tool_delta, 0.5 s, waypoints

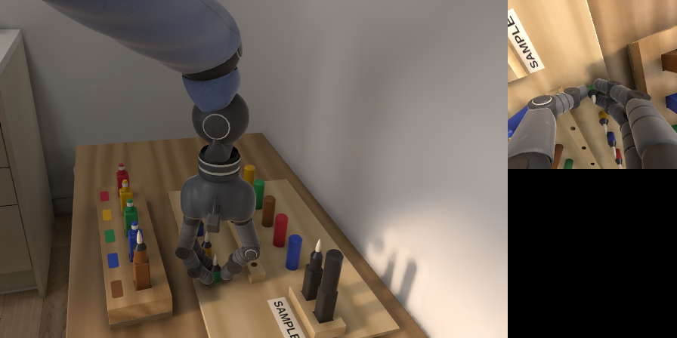R -30 485 552, 0 100 0, -100 0 8, 8, tips 0 -18 176, 15 11 178, -15 13 178. Camera 517, 3 47 88, 100 -6 0

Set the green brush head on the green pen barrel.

R496510464500500478492t500504500i500500498m500500500
